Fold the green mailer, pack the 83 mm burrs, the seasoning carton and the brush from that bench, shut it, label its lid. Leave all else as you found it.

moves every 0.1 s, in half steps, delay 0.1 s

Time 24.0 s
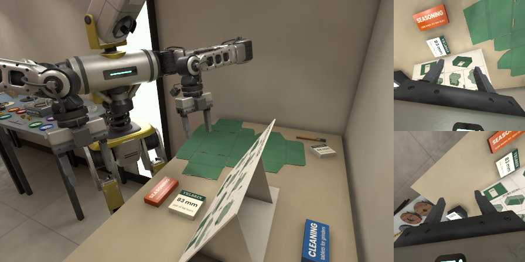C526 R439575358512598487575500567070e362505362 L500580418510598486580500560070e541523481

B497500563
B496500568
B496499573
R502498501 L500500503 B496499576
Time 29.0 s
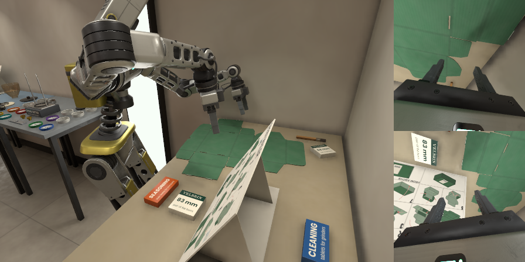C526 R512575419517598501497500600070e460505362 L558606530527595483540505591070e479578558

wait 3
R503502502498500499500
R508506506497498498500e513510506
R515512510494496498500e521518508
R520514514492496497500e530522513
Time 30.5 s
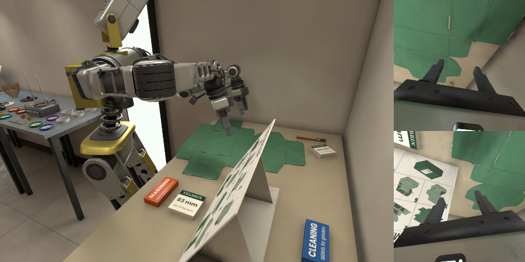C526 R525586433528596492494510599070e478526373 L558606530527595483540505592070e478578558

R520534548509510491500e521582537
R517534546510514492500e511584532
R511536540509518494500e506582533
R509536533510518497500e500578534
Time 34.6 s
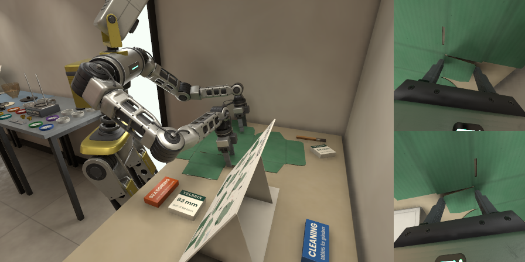C526 R531630454524597501529492595071e475577395 L558630528518597484537508592071e478582553

R504490508501510481500 L500492490488492486500
R504490508501510481500 L501492488488490486500
R506488509502508480500 L501490488485490487500
R505478511514506483500 L499480487477494494500
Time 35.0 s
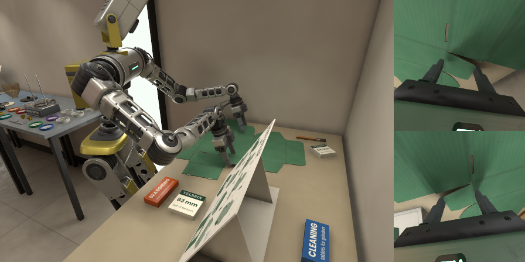C526 R532628454537593498535488593071e473578393 L558628528530593479531511594071e472586556

R504466515528502485500 L496468485471500504500
R505458521532496486500 L492464480468506511500
R506460526531492487500 L490466476469508513500
R507472532520494492500 L487476469480506508500
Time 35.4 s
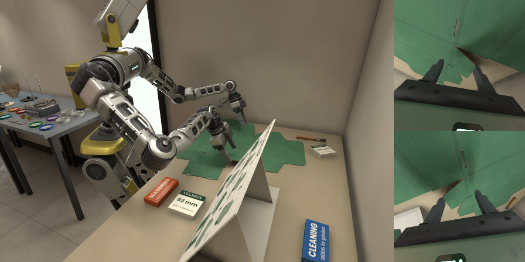C526 R532622455547588510535471589071e470579388 L558622526530588463530528591071e471586557

R511486532508498499500 L487486466
R515496542503496507500 L486496461504502505500
R516500543501494513497e533488540 L485502458509506511497
R511494530506492516496 L489496470506508516500
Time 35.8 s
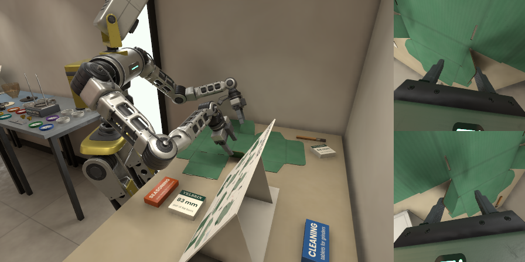C526 R535619462547586519531464588070e471579391 L555618519525586456531536588070e472587555

R504490515513492516500 L493490485502508521497
R504492515516492516497 L493492485498508523500
R506500519516492516500 L492500480498508523497
R508508523514492515497 L493508478499508522500
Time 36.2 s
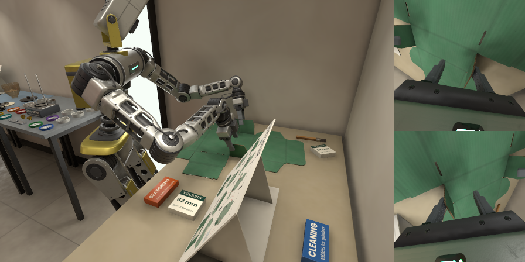C526 R536617467534590528531461587064e475577394 L553617514509590457531539587065e479582551

R508514523511492515500 L492514477500508517497
R509520526508492513497 L491520474502508514500
R509526529505494511500 L490526473504506512497
R509530526505494511497 L491530474504506512500
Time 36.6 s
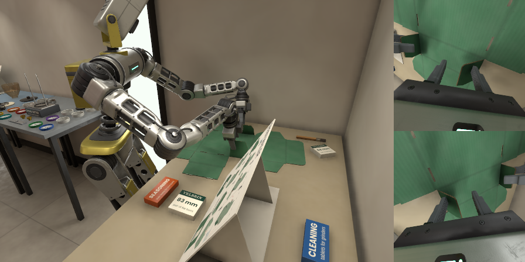C526 R538620473522590537530457585058e477576399 L551620509494590458530542585059e484578545

R508532520505494511500 L492530480503504510497
R505528513503498507497 L495526487502502504500
R503520507 L499522492500502503497
R501512506500500500497 L499512494
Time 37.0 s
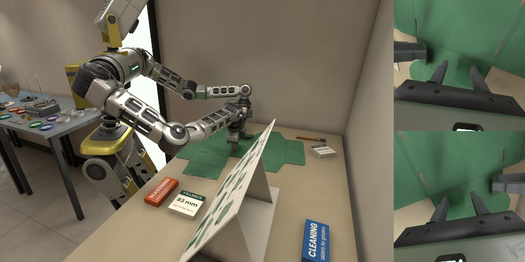C526 R540626477514590541531457585052e479577406 L550626504486591460530542585053e486577540

L500504497500500500497
R502502501500500500497
L498504499498500499497
R500502503501500498497
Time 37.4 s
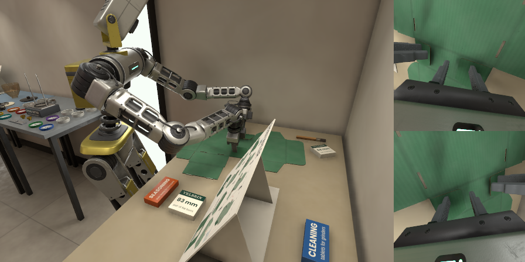C526 R540628478514591540531458585046e479577407 L549627504485591461531542586048e487576539

L500504500499498502497
R500502500500500500497
L500502497499500502497
R500500500500500500497
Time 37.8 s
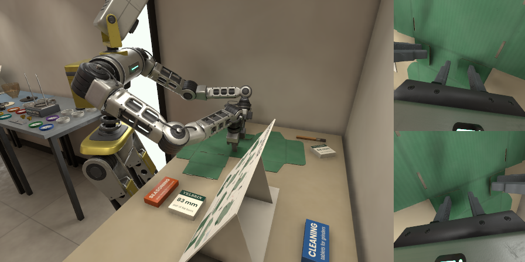C526 R540628478514591540531458585040e479577407 L549628504486591461530542586042e487576539

L500502497498500499497
R502500501503500500497
L500500500500500500497
R500488500500500500497 L500486500
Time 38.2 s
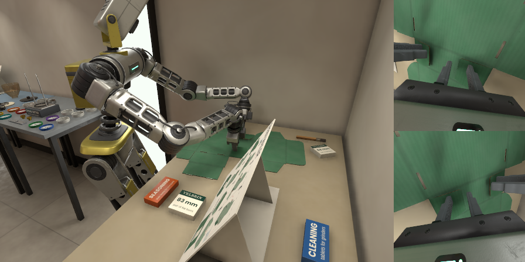C526 R540628478514590540530457585035e479577407 L549628504486591460530542585036e486577539

R498444499 L500444500499500502497
R487416498498500499538 L492416511500500497537
R451438493490500498500e501484467 L468436539506500492500
R418472489481500496500e490498461 L442474562512500486500
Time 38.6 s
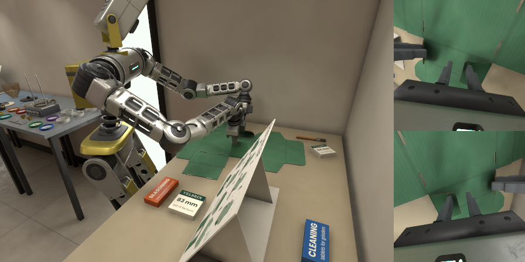C526 R539617478515591540530457585043e480575405 L549617505487591460531542585048e486576542

R399496488479498495500e483510466 L430496575513500482500e428536603
R392510487479498495500 L424508581513500482500e419514622
R390512486476500496500 L423512582514502483500e413504610
R389512483476500496500 L424514581513502482500
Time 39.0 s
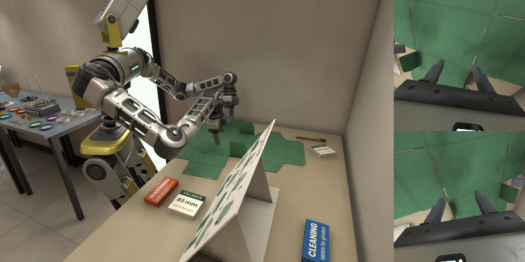C526 R518614475518595526528469591070e477576397 L535614520499595469535529589070e471583563

R391512485476500496500 L425512582513500482500
R390512486476500496500 L425510582514500483500
R390512486476500496500e493516520 L425510582514500483500
R400510486479500495500e508500523 L432508572511502484500
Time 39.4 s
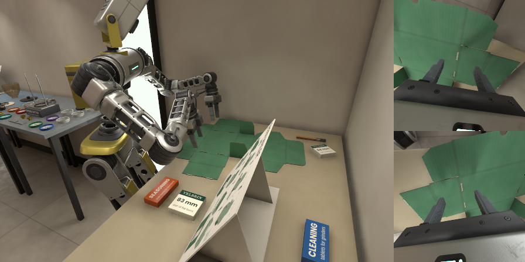C526 R494616471523597509527485595070e473580397 L518617538512597480539514591070e449581582

R443504491487500498500e513492516 L461504541507502490500
hold
R500502500 L500502500
R500502500500498500500
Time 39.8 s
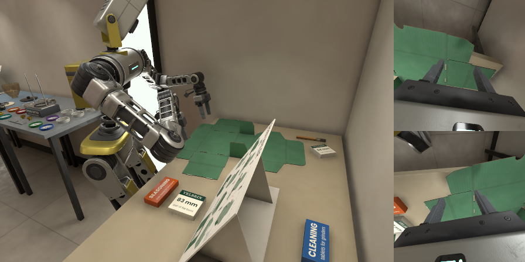C526 R480618469525597499527494596070e475580400 L508618548520597485540506591070e435575591

hold
hold
R500526503502500514500 L499526502507500515500
R500550503507498529500 L498550503513500526500
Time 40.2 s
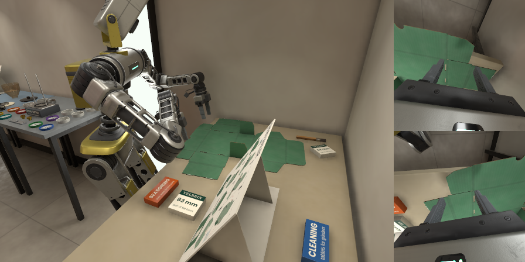C526 R480618469525597499526494596070e475580400 L508618548520597485540506591070e435575591

R502556501508498530500 L500556503512500528500
R500550500507500525500 L499550502512502525500
R499538502504500515500 L497540500508502516500
R500528503503498507500 L498528499
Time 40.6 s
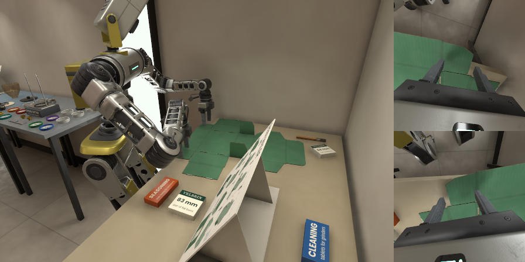C526 R480629470504600504527495596070e471583396 L508629548500600494540505592070e444580585

R503516510 L496514492
R504504515 L493504485
R506502516 L495504487
R503502510502500497500 L499502492497500498500
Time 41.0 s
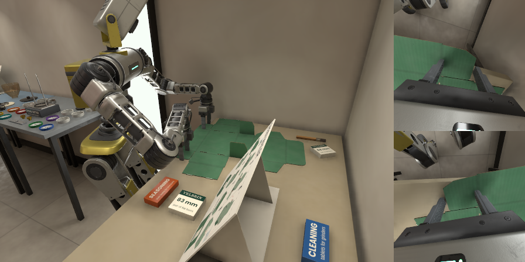C526 R481632471501600504526496596070e470584398 L507632547498600496540504592070e445581583

R503496510500500483500 L499496494489498488500
R503490510499502470500 L499490494483498479500
R503488507501504471500 L497488493483498479500
R503488507502504477500e502498504 L499490492484496481500
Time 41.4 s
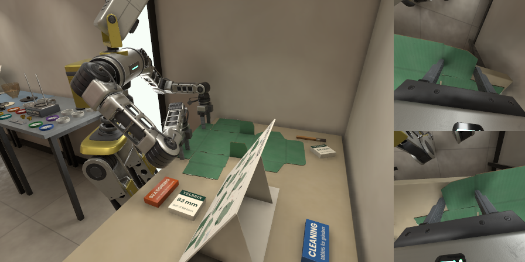C526 R481632472512599502527495596070e470584399 L507632547507599491539505592071e440580586

R504488508502504480500e505498506 L500492490485494482500
R504488508502506480500 L499492492487494484500
R504488508502508480500 L500492490486494485500
R504490508501510478500 L500492490486492485500
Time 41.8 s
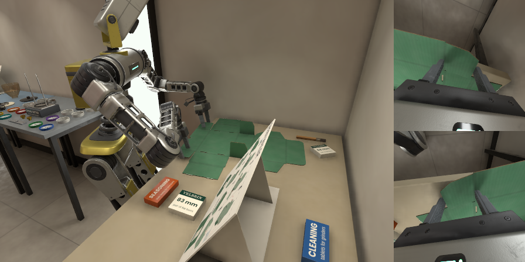C526 R481630472527596500530492595070e471584400 L508630547521596483535508593071e432578589

R506490509501510478500 L500492490486490485500
R506488509504508481500 L500490490485490487500
R505476511514506483500 L498480486478494497500
R505464513528502485500 L494468484471500507500e490496503
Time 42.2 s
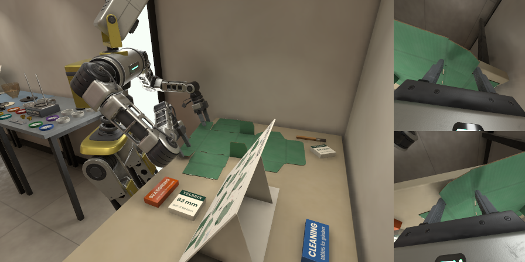C526 R482628472540591496535488593071e470586403 L508628546534591477530513595071e425577590

R506458519534496487500 L492464480466504510500e496494502
R507460525531494487500 L488464475469506510500
R510472531521496491500 L487476469478506507500
R512486535510498497500 L489488468492504504500
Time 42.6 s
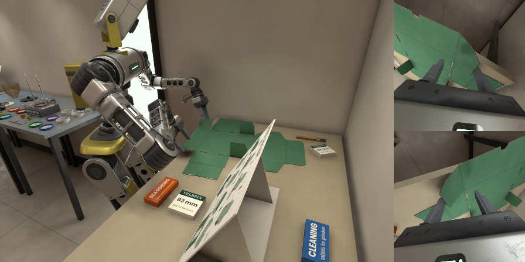C526 R483620475548586514532467589070e469584397 L507620543528586458530533589070e424575591

R516496540503496507500e519496533 L487496459503504507500
R516500543500494514497e523492533 L485500458509504511497
R511496530506492516496 L489496470507506517496
R504488515513492516500 L493490485501508520500
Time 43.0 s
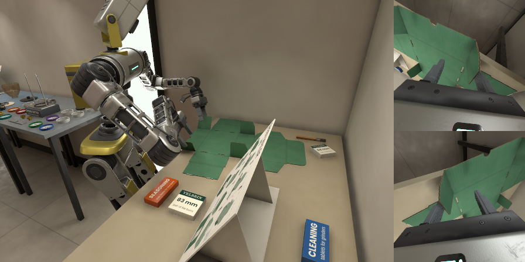C526 R486619483544588519531466589068e472584403 L504619535522588458531535589067e428576590

R504492512517492517497 L495494487498510520497
R507500522517492517500 L494502481498510523500
R508510523514492515497 L492508477499508522497
R508516523510492514500 L491514474500506517500
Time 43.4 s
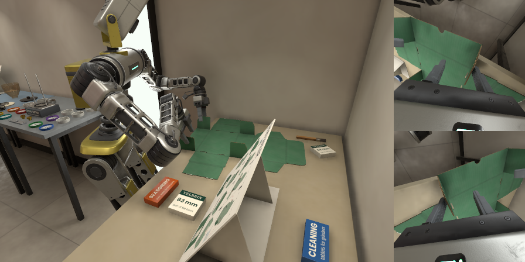C526 R487618487531590531531460586063e472583400 L503618531504590457530539587064e437578589

R509520526508494513497 L490520473502506514497
R509524529506494512500 L490526473504506512500
R509530526505494511497 L491530474504506512497
R508532520505494511500 L494532481502506511500
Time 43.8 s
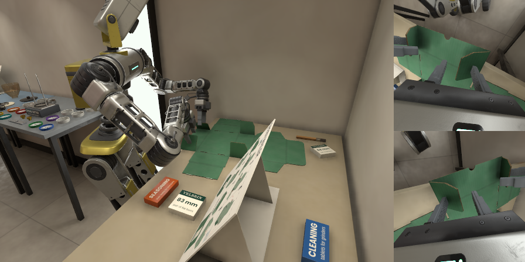C526 R489622493519591538530458586057e472584401 L500622525492591459530542586058e443581584

R505528513503496507497 L496526488501502506497
R503520507 L499520492
R500510503500500500497 L499512494500500500497
hold
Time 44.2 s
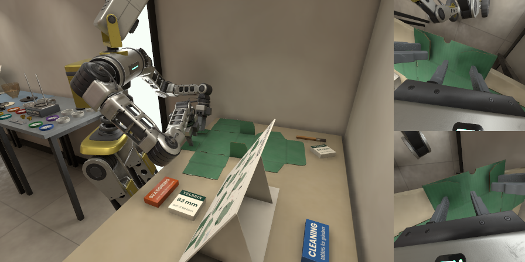C526 R490627496514591540530458586051e471585403 L499627522486591461530542586052e445584581

R500504503501500498497 L498506496497502500497
hold
R501504506503500500497 L497504493497500500497
hold
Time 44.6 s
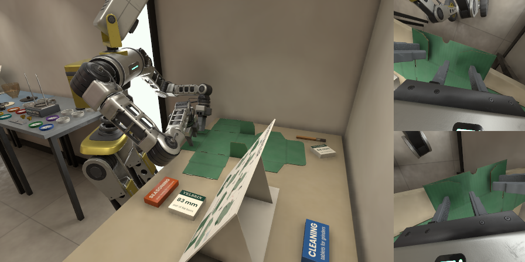C526 R490628495514591539530459586046e471585403 L500628523486591462530541586047e445584581

R501504506503500500497 L497504493496500502497
hold
R502502504501500498497 L498504496497500500497
hold
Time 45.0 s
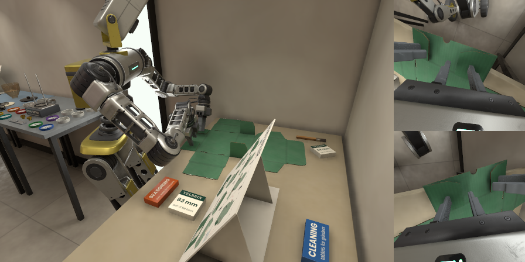C526 R490628496514591539530459586041e471585403 L500628522486591461530541586041e446584581

R500502503503500500497 L498504496497500500497
hold
R502502501500500500497 L498502499499502502497
R502498501500500500495e506494499 L498498499498500499514
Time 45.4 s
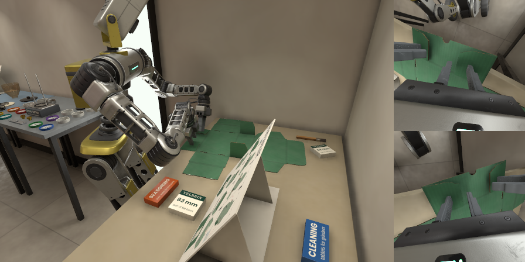C526 R490628496514591540530458586035e471585403 L500628522487591461530541586036e445584581

R502468501e514486498 L505476506504494481500
R500434500e522478501 L514456522512486459497
R500422503498492496500 L518458530512486448500
R503428507494480491500 L519478535512488445482
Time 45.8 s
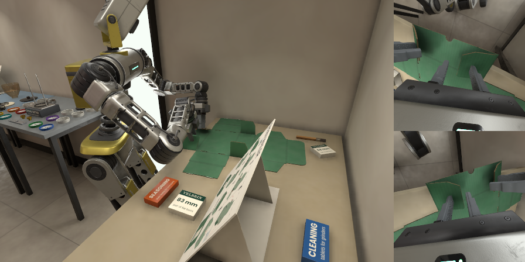C526 R490621496514591540530458586030e474583404 L501623524502593464531533589048e441581585

R506450509491470489500 L522498538509490445500e422474528
R506470512490464486500 L522510538507492444500e413486512
R506482512489462485500 L519518535507494444500e406496498
R505486511489462485534 L517522531506496446470e408510482
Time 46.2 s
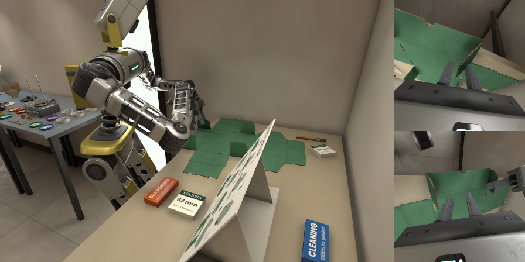C526 R491609498514592537508462592030e480575407 L505621532544586473534512593030e424576591

R506490512489460485500 L509516521505498465500
R508492510489460485500
R508494513489462485500
R508494513489462485500 L504514505
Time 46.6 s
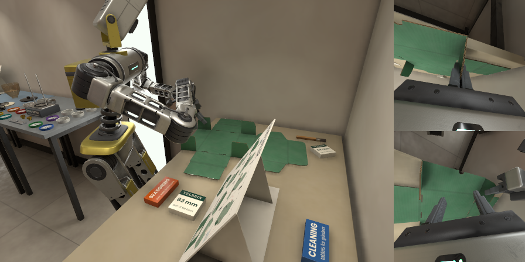C526 R492606500514593533475471592064e485569411 L507622536566572476534500594002e411576588

R508494513489462485500 L507514505505498513500
R508494513489462485500 L512512504511498530500
R508494513490462486500 L516510502516498543500e592524491
R508496510489464488500 L516508499519498553500e608534475
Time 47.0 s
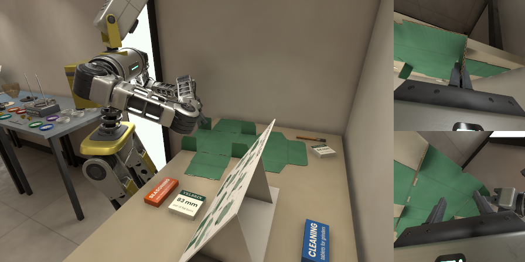C526 R494605503516594530446483582064e488563416 L509622536558578479534500594002e418577589

R508496510489466488500 L517510497520498558500
R508496513490466486500 L517514497522498562500
R508496513490464486500 L518518495524500566500
R509496511490462486500 L519522494525500569500e635496433
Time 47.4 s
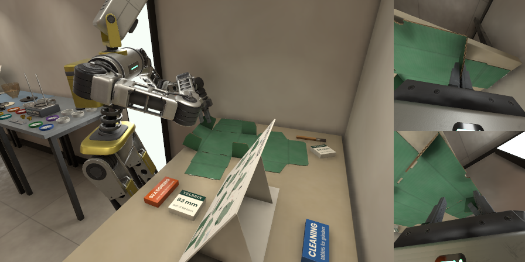C526 R495604505519595527424496565064e490558419 L513621535524597491533500594003e444583582

R511496512489462485500 L517526493525500569500e629470439
R511494512489462485500 L515532493524500566500e614458438
R511506520489470488500 L511536495522500562500e600452438
R513532531492486490500 L505538496520500558500e586446436
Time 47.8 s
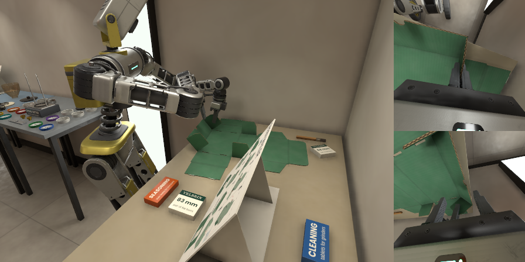C526 R497602508522594525409511540064e491553423 L519621533476597509534500594002e473577568

R516552536496496492500 L499536502517500546500e563454442
R519564525499500494500 Le526480470
R522568513501500496486 L490526508502498504500
R521570505e490524508 L490526508
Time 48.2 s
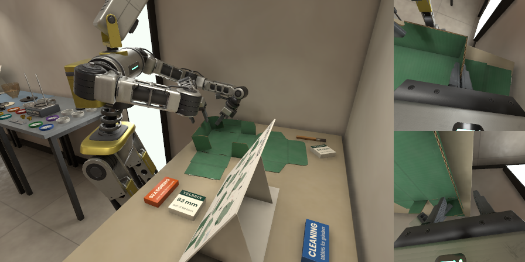C526 R500612514527594523407518533064e490556430 L521622531447583519534500594002e488567556

R520558499500500500460
R513530499500500500460
R504508501500500500479
hold
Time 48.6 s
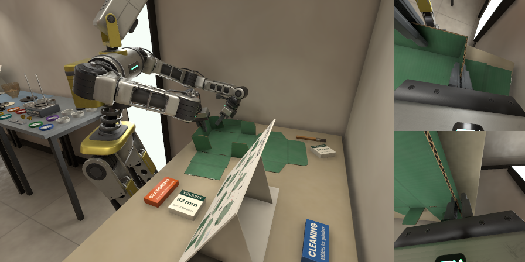C526 R504624514528593523408519533011e488560431 L521622531447583519533500594002e488566555

hold
L495518504500500497500
hold
hold
L495518504500500497523
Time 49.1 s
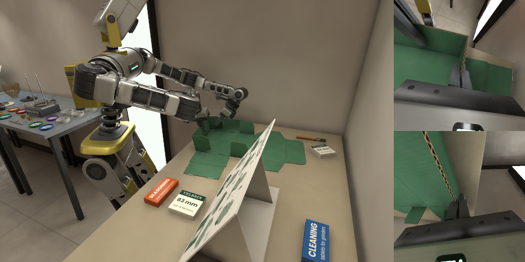C526 R504623514529593523408521532003e488560431 L521623532446582520534500594002e488567555

L495516504
Le497494515
L502496501
R500504500501502508500 L513480495497500498500
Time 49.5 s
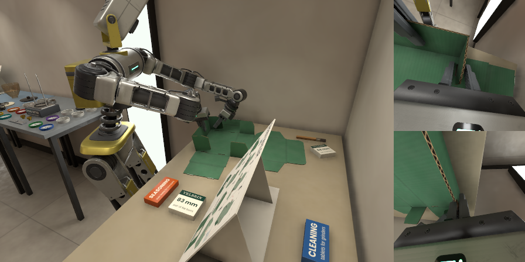C526 R504623514529593523408520532003e488560431 L520626532447582520534499594025e487567556

R504504498505502518500 L541440487496504495500e529446491
R508504496507502525500 L557414481491514489540e542414493
R509508494509502526500 L553426484482528477540e518420523
R506510495508502520500 L540450489474540467540e498440548
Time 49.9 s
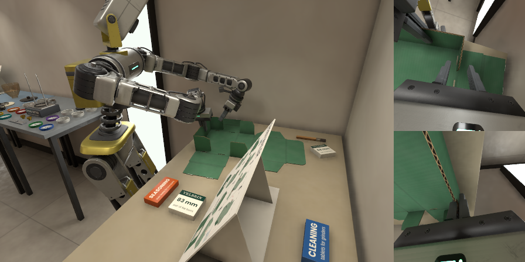C526 R505623514517595527406507533003e488561429 L529612529455587519541502591055e492556556

L533464491474546464540e483460556
L532470489473548466530e480476549
R500510497500500503500 L534474487474548467500
L536482486479552471500
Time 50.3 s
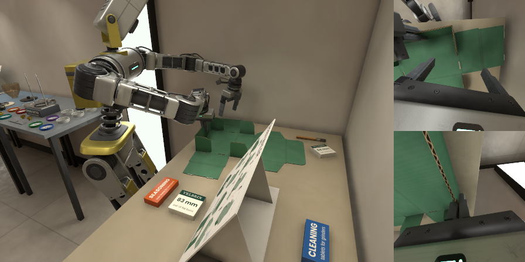C526 R506623514511595529406501533003e488562428 L536604527485598510571504570110e490547566

L540494484483556476500
L543508484488558482500
L545520485496560485500
L545528485499562487500
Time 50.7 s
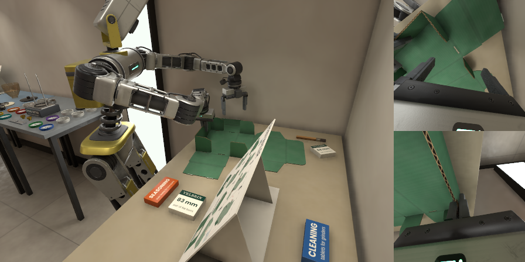C526 R506623514511595529406501533003e488562427 L545604524505600501594495533110e488546570

L543532484501564488500
L545532485501564488500
L546532483501564488500
L539526486502554490500
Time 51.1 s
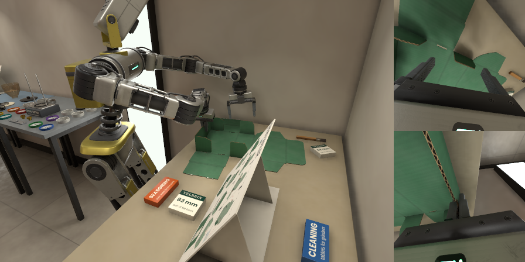C526 R506623514511595529406501533003e488562427 L555610520513599497598487485110e490549566

L520514492502528494500
hold
hold
L499534504498504499500
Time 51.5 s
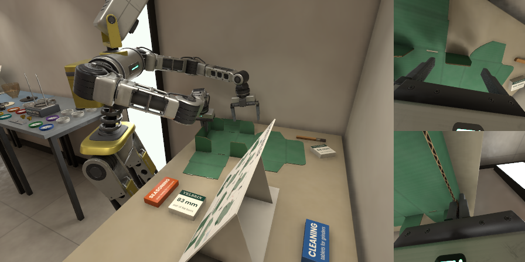C526 R506623514511595529406501533003e488562427 L559613519516599495593483467110e491551562

L499564509500508500500
L492564511500506500500
L484542508500504500500
L481512509
